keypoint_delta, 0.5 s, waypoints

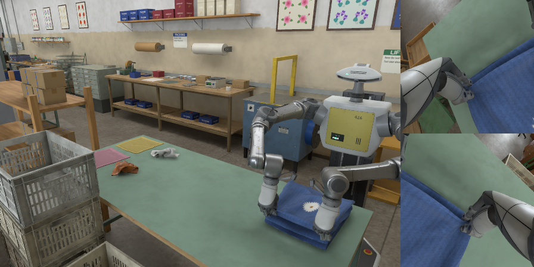R 312 740 1052, 31 88 36, -57 47 -67, 1, tips 16 35 135, 27 52 135, 5 54 137, -11 48 130. L 471 741 915, 30 88 36, 57 -47 67, 3, tips 16 -34 135, 26 -53 135, 2 -53 136, -11 -51 131. Base. Camera 1600, 0 33 94, 100 1 0

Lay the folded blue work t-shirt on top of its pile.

R499503499498502497503497503t503522491i496495497m501499497r499506500 L499503499498502496503498502t503477491i497506496m503502496r500491502 B500500500
